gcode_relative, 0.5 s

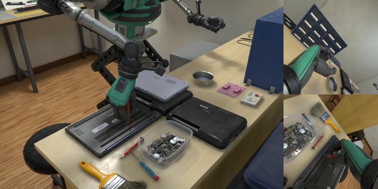R 338 -534 92, -9 30 -95, -8 -95 -30, 9, tips 16 33 124, 23 59 125, 6 56 125, -10 44 56, -22 42 50. L 363 211 207, 36 -93 -2, -93 -36 -3, 42, tips 15 -18 124, 23 -75 126, 6 -75 125, -10 -40 66, -21 -39 60. Base. Camera 765 -1092 584, -47 72 -51, 84 54 -2

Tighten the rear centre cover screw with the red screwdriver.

T1 G91 G1 X1.1 Y0.5 Z-1.1 A-0.4 B-0.2 C56.0 S0.6
T2 G91 G1 X0.0 Y0.0 Z0.0 A0.0 B0.0 C0.0 S42.0
